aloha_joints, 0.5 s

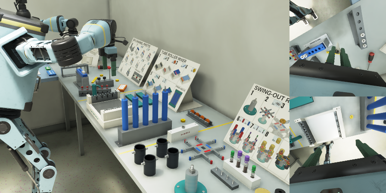R joints 133 72 -101 117 -78 98 -135, 395 -365 1093, 0 0 -100, 0 -100 0, 110. L joints 102 76 -81 110 90 -94 -5, 419 424 1008, -1 1 -100, 62 78 0, 17. Torso joints 466. Base. Camera -63 -1651 1508, 42 82 -38, 89 -45 0
[1.785, 1.330, -1.406, 1.921, 1.564, -1.642, -0.081, 0.15, 2.323, 1.264, -1.757, 2.050, -1.355, 1.708, -2.352, 1.00, 0.466, 0.000, 0.000, 0.000]

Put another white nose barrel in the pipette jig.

[1.810, 1.110, -1.409, 2.045, 1.585, -1.674, -0.334, 0.00, 2.315, 1.263, -1.762, 2.049, -1.358, 1.701, -2.354, 1.00, 0.468, 0.000, 0.000, 0.000]
